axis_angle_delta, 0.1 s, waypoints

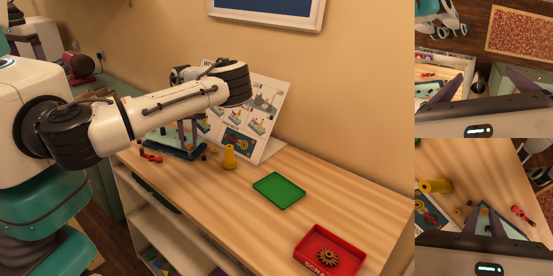R 486 -181 901, 0 0 -100, -49 87 0, 31. L 363 369 1133, 0 0 -100, 0 100 0, 128. Base. Camera -193 -625 1454, 74 40 -54, 46 -89 -3

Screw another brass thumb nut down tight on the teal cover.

right position: 0.0 0.0 0.0; rotation: -0.93 -0.27 -0.24 0.1; gripper: 0.0
left position: -0.1 0.1 0.0
base: 0.0 0.0 0.0
